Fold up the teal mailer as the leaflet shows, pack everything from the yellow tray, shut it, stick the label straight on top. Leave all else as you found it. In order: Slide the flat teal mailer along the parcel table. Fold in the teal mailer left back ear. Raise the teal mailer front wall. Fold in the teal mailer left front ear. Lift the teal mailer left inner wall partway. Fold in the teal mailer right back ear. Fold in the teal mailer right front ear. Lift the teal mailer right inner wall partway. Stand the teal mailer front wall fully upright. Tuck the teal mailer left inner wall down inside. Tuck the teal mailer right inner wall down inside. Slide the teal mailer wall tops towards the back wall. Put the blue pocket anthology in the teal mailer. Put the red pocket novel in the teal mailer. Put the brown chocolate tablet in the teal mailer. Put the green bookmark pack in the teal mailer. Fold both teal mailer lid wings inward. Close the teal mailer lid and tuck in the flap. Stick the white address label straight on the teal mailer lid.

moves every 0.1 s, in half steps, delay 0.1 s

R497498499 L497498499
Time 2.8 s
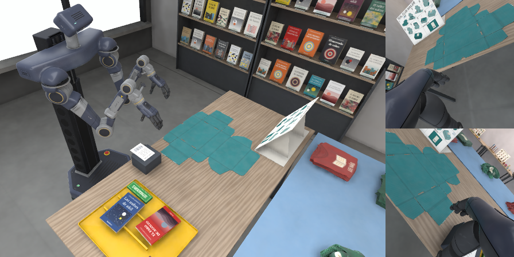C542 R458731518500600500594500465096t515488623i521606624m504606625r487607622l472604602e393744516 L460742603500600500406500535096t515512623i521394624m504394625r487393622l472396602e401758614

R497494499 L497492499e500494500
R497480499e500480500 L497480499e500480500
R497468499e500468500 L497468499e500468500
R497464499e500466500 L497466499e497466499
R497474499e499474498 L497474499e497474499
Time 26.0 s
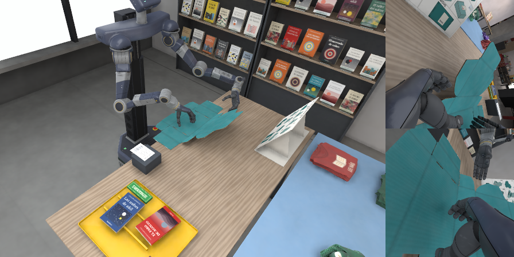C542 R506764560520592466584502555073t515503624i521591625m504590625r488591622l473593608e406745572 L575748595420505440445454569070t515495625i521410626m504409625r488408622l472407608e528726671

R501500497505496504500 L508500518504502495500
R505500493512492509500 L517502537511506491500
R507500491517488513500 L513504534519510484500
R509498492520486514500 L502506520523514480500
R509498492520486514500 L495504515525516476500
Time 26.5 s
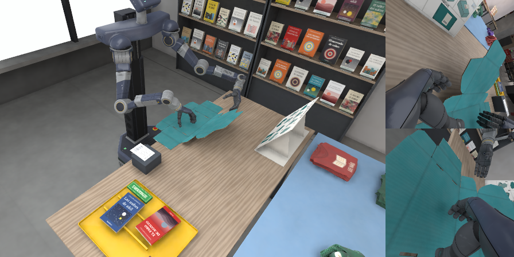C542 R508764559515596476579503561073t515503624i521591625m504590625r488591622l473593608e412740563 L578750601418518445444452567072t515497625i521410626m504409625r488408622l472407608e532722673

R509498492520486514500 L492504514525516476500
R509498492520486514500 L494504513525514476500
R509500492520486514500 L494506513525514476500
R508510493517488513500 L493506511525516476500
R507522496512492509500 L493506511526516478500
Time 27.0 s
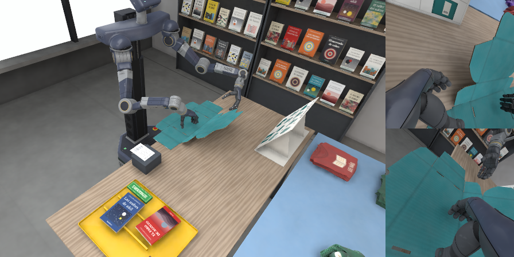C542 R511764558503600496570501571073t515503624i521591625m504590625r488591622l473593608e421732555 L577753605419548465442449563072t515497625i521410626m504409625r488408622l472407608e533720674

R503534498506496506500 L493506511526516478500
R498536501501498502500 L491506512525514479500
R497524502 L493502509515508486500
hold
L499502498
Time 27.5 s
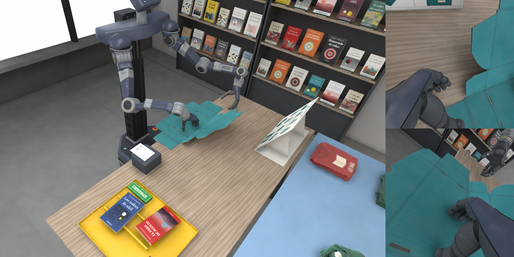C542 R512769558501600500568499573072t514503624i521591625m504590625r488591622l473593608e423732556 L576755608426566485440447560072t515497625i521410626m504409625r488408622l472407608e534719674

Rm501502501
hold
Rt501501500
hold
Rm500503501 L497498499
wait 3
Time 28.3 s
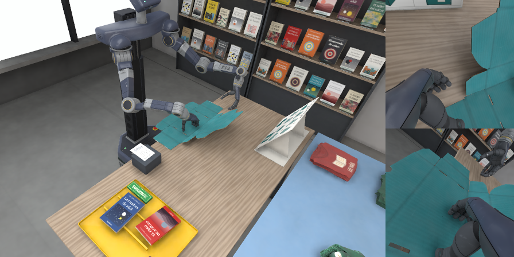C542 R512769557501600500568499573073t515503624i521591625m504590625r488591622l473593608e423732555 L576755608426565485440447560072t515497625i521410626m504409625r488408622l472407608e534720674

Rt501501501m500504502 L487520478513496502500
L473540453523494503500
L455534438517496502500
L447514441507498500500
Rm500505501 L454484464501500497500e489516497
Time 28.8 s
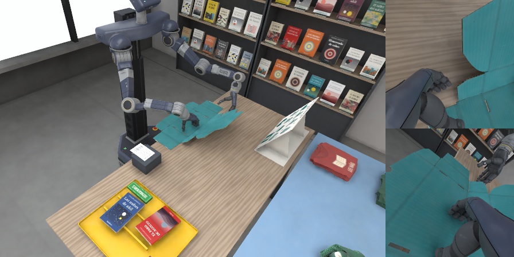C542 R512769557501600500568499573072t515503625i521591626m504590625r488591622l473593608e423732555 L567761597425566490440439551072t515497625i521410626m504409625r488408622l472407608e531721667

L464460491497506495500
Rt500501500 L468466512494516490500
Rm500505501 L463486519493524483500
L460494519493524476500
L459492513494522474500
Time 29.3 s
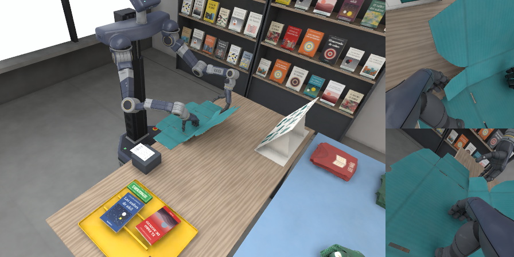C542 R512769557501600500568499573072t515503625i521591626m504590625r488591622l473593608e423732555 L558755599434575497440450563073t515497625i520408625m504409625r488408622l472407608e527728673

Rm499506501 L461488504495516471500i501502500
L461488497495512468500
L463488492496508465500i501502500
R496518500t500501500 L462490487495508464500i501502500
Rm500506501 L465494483495506464500
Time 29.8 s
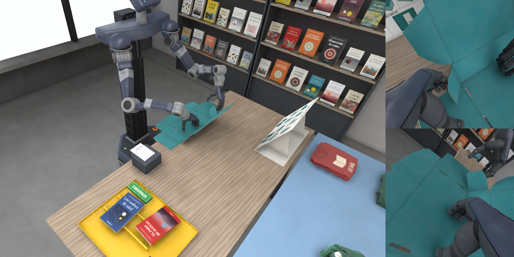C542 R512769557501600500568499573072t515503625i521591626m504590625r488591622l473593608e423732555 L548753598461592499435473571073t515497625i521409625m504409625r488408622l472407608e519736678

Rm500506501 L466500478493504465500
Rm500506501 L465504472493504465500
Rt500500499 L464510466495502464500
L465518456495500464500i501500500e476516498
L470528445494500466500
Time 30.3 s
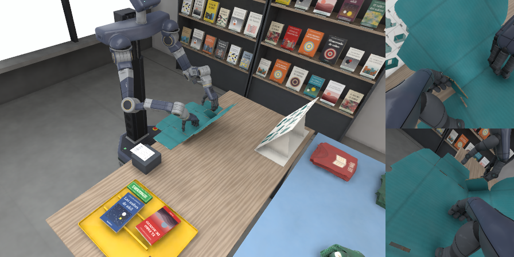C542 R511769557501600500568499573072t515503624i521591626m504591625r488591622l473593608e423732555 L541755590494600494432501573072t515497625i521411625m504409625r488408622l472407608e511742679

L485542442494500466500i501499500
Rt500500501 L496550446495500468500
Rt500499501 L501534469497500479500i500498500
hold
hold
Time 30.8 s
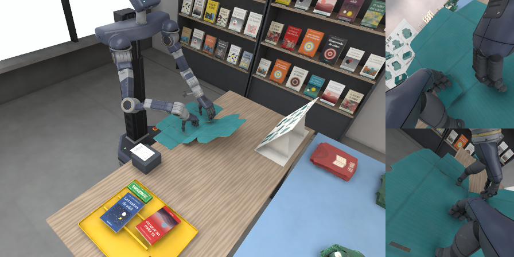C542 R511769557501600500568499573072t515504624i521591626m504591625r488591622l473593608e423732555 L539764579517598490434518573073t515497625i522410625m504409625r488408622l472407608e506744677

hold
L502500499
Rm499506502
L500500500
Rt500498500 Li499499500e486506496
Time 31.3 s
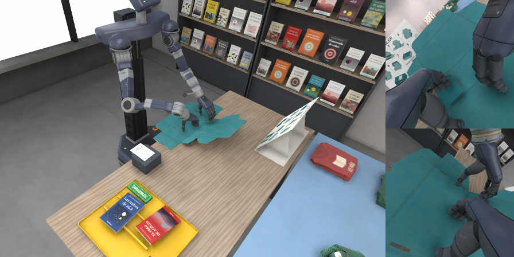C542 R512769557501600500568499573072t515503624i521591626m504590625r488591622l473593608e423732555 L539764579516598490434518573073t515497625i521409625m504409625r488408622l472407608e507744677

Le477510493
L500496504499500503500e476510491
Rt501498500 L498470524502502515500e489504493
L496442544503502526500
L497422546503500526500
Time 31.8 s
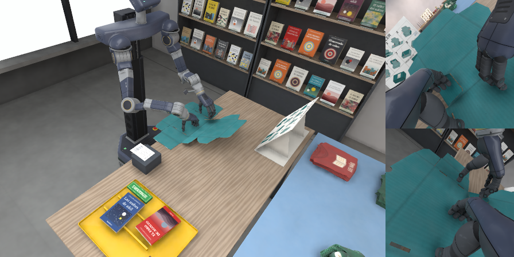C542 R512769557501600500568499573072t515503625i521591626m504590626r488591622l473593608e423732555 L539757584506599491433511573073t515497625i520409625m504409625r488408622l472407608e503746676

Rm499507501 L494418541501502518500
L478442541492510507500i501501500
L462476543482516497500
L454500541475518489500
Rm499508500 L452510537473518486500
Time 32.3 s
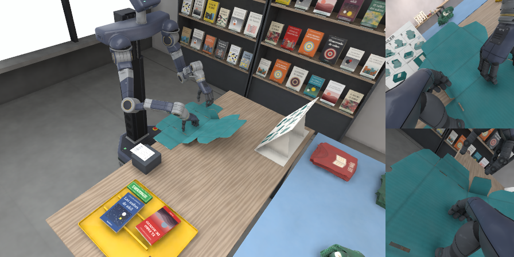C542 R512769557501600500568499573072t515503625i521591626m504590626r488591622l473593608e423732555 L531746595501598480440517578073t515497625i521409625m504409625r488408622l472407608e495750682

L451514535473518486500
Rt501497500m500508500 L450516534471518487500
L452516533471518487500
L453516534473518486500
L453518534473520486500
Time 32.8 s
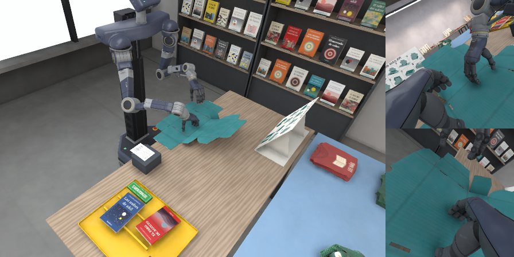C542 R512769557501600500568500573073t515503625i521591625m504592625r488591622l473593608e424732555 L517749604508587451460548578073t515497625i521410625m504409625r488408622l472407608e451750691

Rm500506501 L453520534473520486500
L453520534473518486500e421458528
L455518533473518486500e442462536
Rt500497499 L456518535473520486500e463468540
Rm500505501 L456518535473520486500e473474532
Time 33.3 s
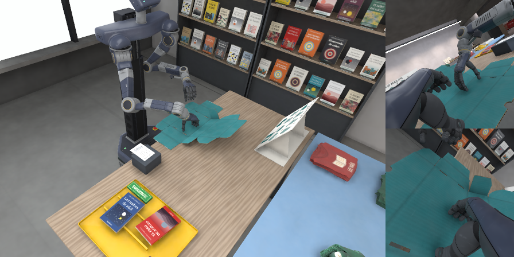C542 R512769557501600500568500573073t515503624i521591625m504592625r488591622l473593608e424731555 L506753612509572431479569569073t515497625i521410625m504409625r488408622l472407608e430739699

L455520533471520487500e477482516
Rt500497500 L456524528471518487500e486490513
L463546517477514488500e502500508
L473570502483512491500
Rm500504502 L485586490
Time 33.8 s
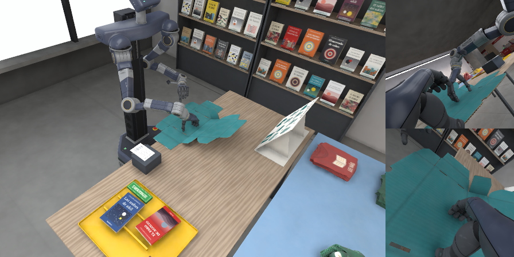C542 R512769557501600500568499573073t515503624i521591626m504592625r488591622l473593608e424732555 L496764618505554416496584554073t515497625i521410625m504409625r488408622l472407608e428737701

L495584480
L515552466
L535516456
L542500452
L539492456
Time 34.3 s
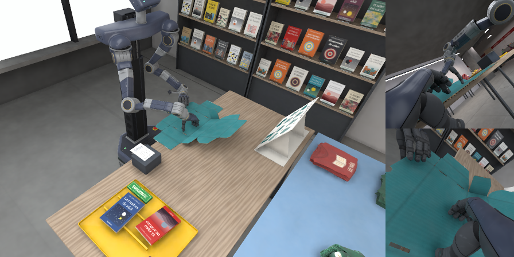C542 R512769557502600500568499573073t515503624i521591626m504591626r488591622l473593608e423732555 L501775608505553415497585553073t515497625i521410625m504409625r488408622l472407608e438744697

L517464478503498501500
L493434500507494500500
L487418505512490500500
L498416497516486500500e477480532
Rm500504501 L519426477520484502500e509498527
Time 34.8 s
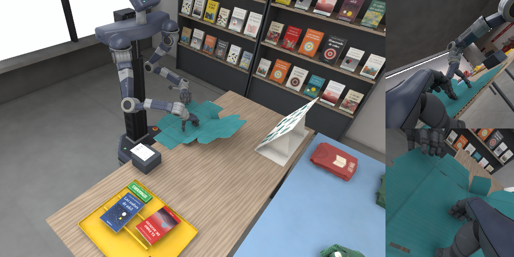C542 R512769557502600500568499573073t515503624i521591626m504591626r488591622l473593608e424732555 L502760606510560421493580560077t516501624i521410625m504409625r488408622l472407608e435741702

L539438463521482504500t498495500e536518507
L553452453522480506500t498493500e557532483
Rt500497501 L561470446524480505500t497491500
L563490445522480506500t497490500
Rt500497500m501503500 L562510448523482507500t497489500
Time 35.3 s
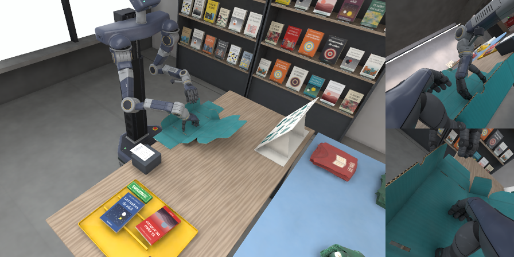C542 R512769557502600500568499573074t515503625i521591626m503592626r488591622l473593608e424732555 L516750594519576438477565573076t515500624i521410625m504409625r488408622l472407608e451749697

L557530451526486508500t498490500
Rm502502500 L548540456528492509500
Rm502501501 L529530474517496506500t499493501
L509510495
Rm502500501 L485490514490502494500t498494501
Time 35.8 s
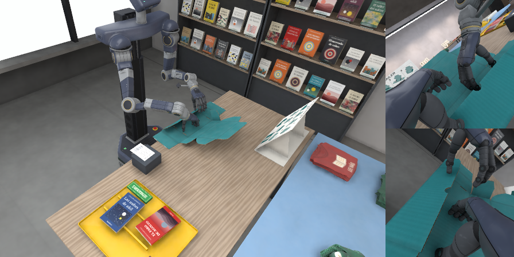C542 R512769557501600500569499573074t515502625i521591625m503593625r488591622l473593608e424732555 L526756586518587454468549581071t516496624i521410625m504409625r488408622l472407608e469753690

L470476527479504492500
Rt500498499m502499501 L457472537474508492500t498497500
L451476543476512491500t499498500
Rt500499500 L446488546477514493500t499499500
Rm502498501 L447498545481514495500t500501500
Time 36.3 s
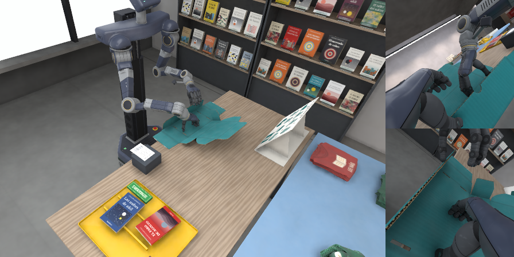C542 R512769557502600500569499573075t515502624i521591626m504593625r488591622l473593608e424732555 L514750595519575436479566572068t513493625i521410625m504409625r488408622l472407608e448748698

L469502530486510496500
L489500513495504499500t501503500
Rt501500500m502497501 L498502504t501503500
Lt501503500
hold
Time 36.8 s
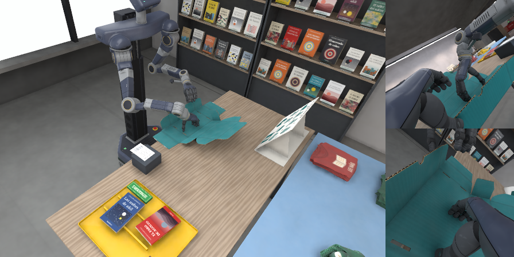C542 R512769557501600500568499573075t515502624i521591626m505592625r488591622l473593608e424732555 L511750598517571432483571569072t514496625i521410625m504409625r488408622l472407608e443746701

Rm501497501
Rt500501500m501496501
L501504506500504500500
L509516520500512500500
Rm501495501 L521524536504516500500
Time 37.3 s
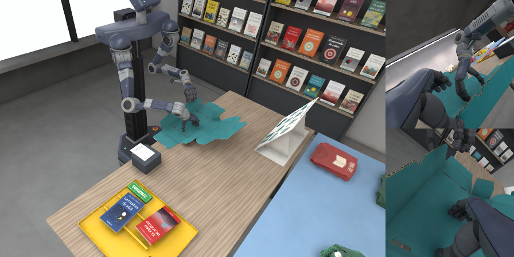C542 R512769557502600500568499573075t515502624i521591626m504592625r488591622l473593608e424732555 L511751600514571431486571569072t515497625i521410625m504409625r488408622l472407608e444746700

L535524544517508502500
Rt500502500 L545522545531498505500
Rm500495501 L550524545536494507500
L554520538535492505500
Rt500503501m500494502 L561506513530490503500
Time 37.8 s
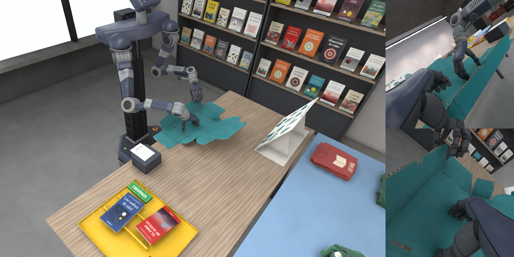C542 R512769557502600500568499573075t515502624i521591626m504592625r488591622l473593608e423732556 L525758613511588453483548586072t515497625i521410625m504409625r488408622l472407608e452750695

Rm501494501 L563494484527490503500
L554486457526488505500
Rm501494501 L541484439529486506500
Rt501504500 L521486430532486500500
L503490426532484495500
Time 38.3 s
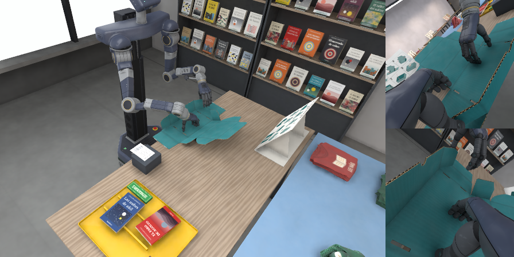C542 R512769558502600500568499573075t515501624i521591626m504591625r488591622l473593608e423732556 L536756602512597478472525593075t515499624i521410625m504409625r488408622l472407608e478753683

Rt501505500m501494501 L483496427531482498500t500497500
L466502434529482506500
L455510450522478515500
Rt501505501 L447518469518476519500t501498500
Rt501506501m501493500 L440526489515476521500
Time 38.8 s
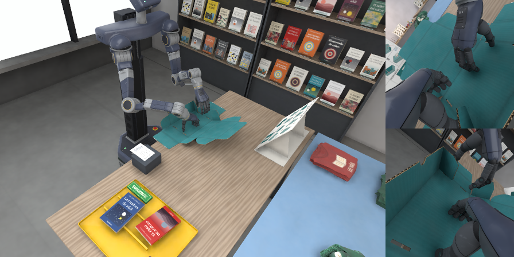C542 R512769557502600500568498573075t515502624i521591626m504592626r488591622l473593608e423732556 L527758588505600504454499589072t514497624i521410625m504409625r488408622l472407608e490749670

L445528505512478516500
L467518508508488509500
Rm501493500
L498500501t502501500
Lt502502500
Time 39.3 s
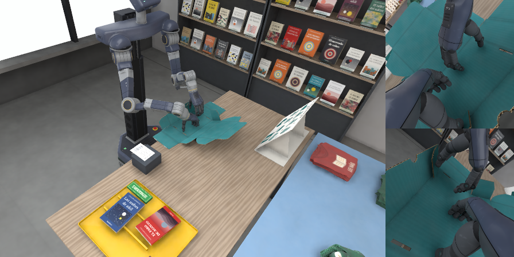C542 R512769557501600500568499573073t515502624i521591626m505590625r488591622l473593608e424732555 L519762589496599510446489584071t515495624i521410625m504409625r488408622l472407608e489749669

Rt501506500m500494501 L504492500496502498500
L522472499488510488500t501502500
L537448499484516481500t500502500
L539426500487516482500t500502500
Rt502506501 L536422507486512485500
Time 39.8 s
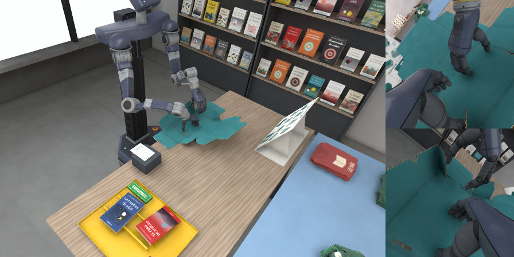C542 R512769557501600500568499573073t515502624i521591625m504590625r488591622l473593608e423732555 L526751588508600501454503589073t516497624i521410625m504409625r488408622l472407608e491749668

L530448527479510487500t499500500
Rt502507501m500494501 L527480549471510489500
L522506561466508490500
L518516566463508489500
L515520565463508489500
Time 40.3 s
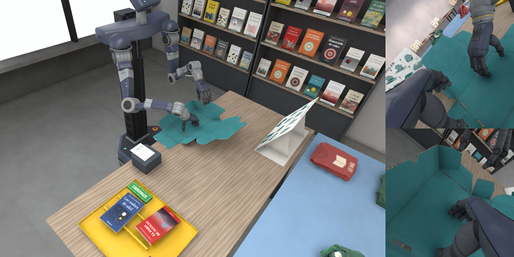C542 R512769557501600500568499573073t515502625i521591625m504590625r488591622l473593608e423732555 L533746600517595473464532588073t515497624i521410625m504409625r488408622l472407608e478753683

Rt502507500m500495501 L517522564464506491500
L518524563464506491500
L518524563466508490500
L518522563465508488500
L518522563463508489500
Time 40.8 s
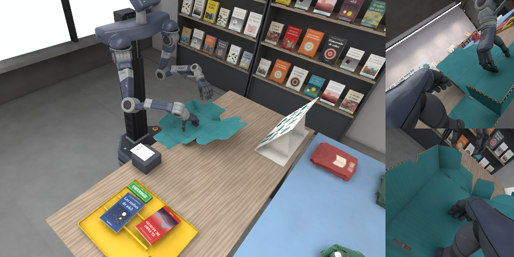C542 R512769557502600500568499573072t515504624i521591625m504590625r488591622l473593608e424732555 L539752618523576439475565572073t515497624i521410625m504409625r488408622l472407608e455751692

L520526562464508491500
L523534559466506490500
Rt502505501 L526556548474504492500
L528572532484504496500
L533568509492502498500
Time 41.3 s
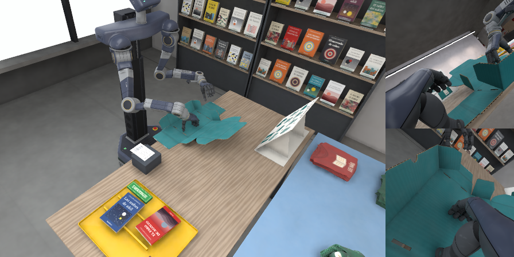C542 R512769557501600500568499573072t515503625i521591625m504590625r488591622l473593608e424732555 L545763629525558422482581555073t515497624i521410625m504409625r488408622l472407608e456751689

Rm500496500 L533542490499500498500
L525490483504500500500
L514444485508500502500
L505420481511500503500
Rt502505500 L497414474512500505500
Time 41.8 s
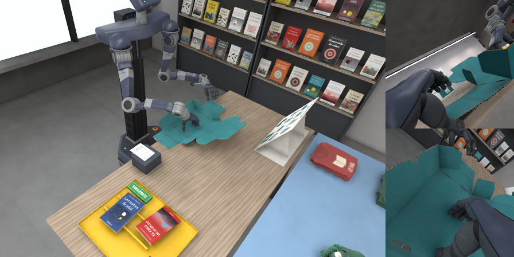C542 R512769558501600500568500573072t515503625i521591625m504590625r488591622l473593608e424732555 L551759626524561425482579558073t515498624i521410625m504409625r488408622l472407608e462752688

Rm500497501 L487414466514500504500
L479418459515500505500
L470426453515500505500t500498500
L465434444515500505500t500497500
L458444436516500504500
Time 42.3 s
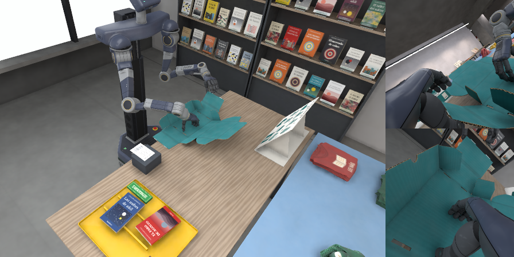C542 R512769557501600500568499573072t515503624i521591625m504590625r488591622l473593608e424732555 L545738615521572434478569569074t515498624i521410625m504409625r488408622l472407608e466753688

Rm500497501 L453456432516500504500
L450468430515500505500
L448480426516498507500t501498501
L445494426517494506500
Rt502504501 L453500439515494505500
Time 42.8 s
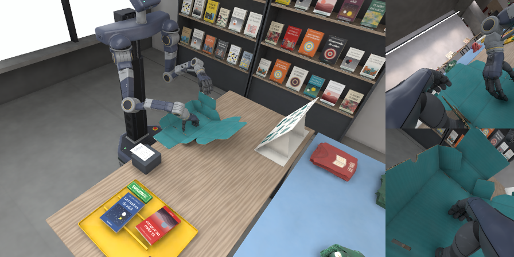C542 R512769557501600500568499573072t515503624i521591625m504590625r488591622l473593608e424732555 L531731596518583447474556579073t514497625i521410625m504409625r488408622l472407608e475753684

L483500480504498502500
Rm500498502 L515500521495502499500
Rt502503500 L538502554488504495500
Rm499498501 L549508568483504494500
L551518572483502494500t502500499
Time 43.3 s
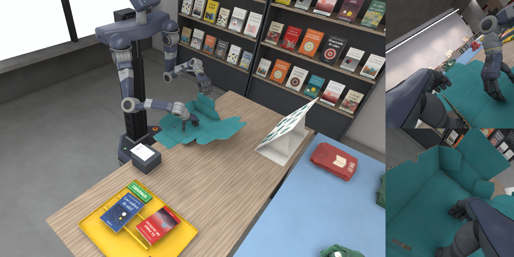C542 R512769557502600500568499573072t515504624i521591625m504590626r488591622l473593608e424732555 L535732602519580443476560576071t515496625i521410625m504409625r488408622l472407608e472753686

L550528570484500496500
Rm500498501 L547538568484500496500
Rt502503500 L539540558485500495500t500501500
L522524534t499501500
Rm500499501
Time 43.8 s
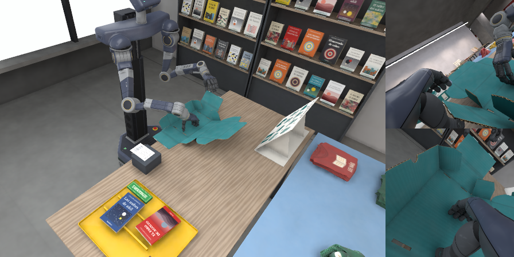C542 R512769558502600500568499574072t515503624i521591625m504590625r488591622l473593608e424732555 L546740617522570432479571567072t516497624i521410625m504409625r488408622l472407608e465753688

Rt502503501
L499500498
hold
hold
Rt502502500 L499502498
hold
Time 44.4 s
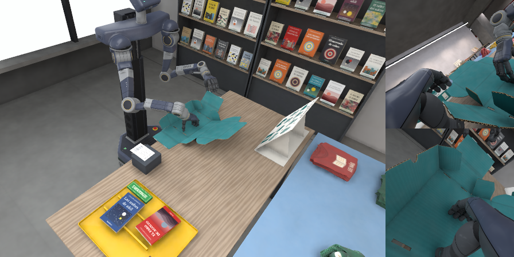C542 R512769557501600500568499573072t515504625i521591625m504590625r488591622l473593608e424732555 L547740617522571433479571568072t515497624i521410625m504409625r488408622l472407608e466753688

hold
Rm500500501 L500500500
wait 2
Rt502501500e502508511
Re507518524
Re513524534
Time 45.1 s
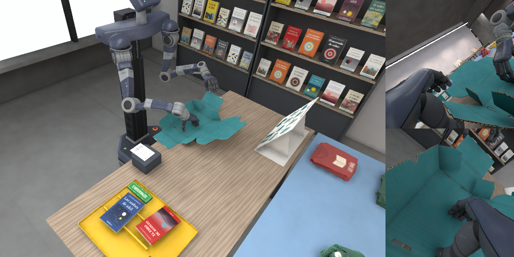C542 R512769557501600500568499573072t515504624i521591625m504591625r488591622l473593608e424733557 L547740617522571433479571568072t515497624i521410625m504409625r488408622l472407608e466753688

Re515524538
Rt502501501e517522537
Re516520535
Re516518535
hold
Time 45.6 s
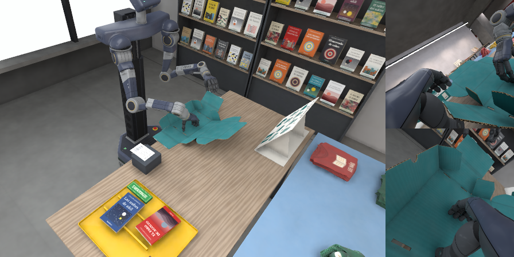C542 R512769557501600500568499573072t515503625i521591625m504590625r488591622l473593608e429738566 L547740617522571433479571568072t515497624i521410625m504409625r488408622l472407608e466753688

Rt502500500e505508516
Rm500501501
hold
hold
L500520528495500499500
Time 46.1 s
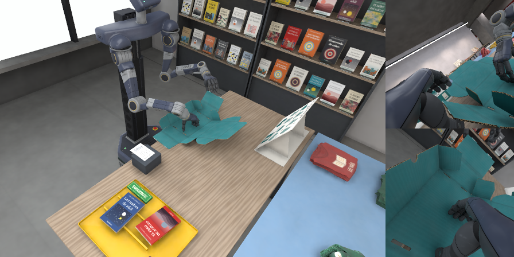C542 R512769557501600500568499573072t515503625i521591625m504590625r488591622l473593608e430738568 L547740617522571433479571568072t515497624i521410625m504409625r488408622l472407608e466753688

Rm499502501 L499534554489500497500
L485504553492500498500
L467460535
L469430507504504500500
Rt502500500 L480422482509508499500
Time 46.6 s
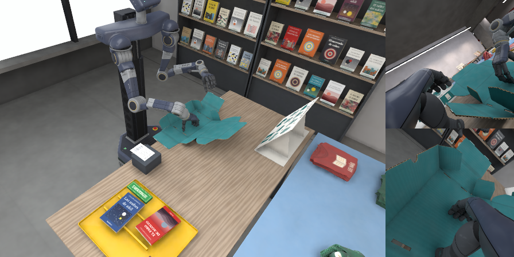C542 R512769558501600500568499574072t515503625i521591625m504590625r488591622l473593608e430738567 L542736627522568430481574565072t515497624i521410625m504409625r488408622l472407608e460752688

Rm500502501 L487448466515516498500
L490482459521524497500
L492502458526528497500
L493508460526528497500
L493510460525526495500
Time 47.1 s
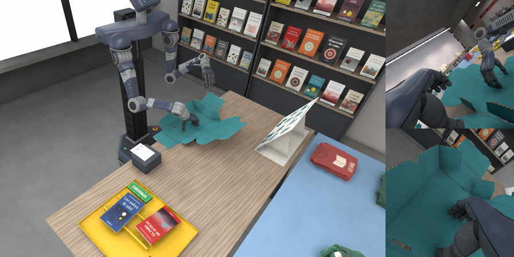C542 R512769557501600500568499574072t515503624i521591625m504590625r488591622l473593608e430738567 L539730617510580441498559580072t515497624i521410625m504409625r488408622l472407608e479753682

Rm500503501 L495512459525526495500
L492512458526526497500
Rt502499500 L492512458526526497500e564482479
L492512458525526495500
L493512460525526495500
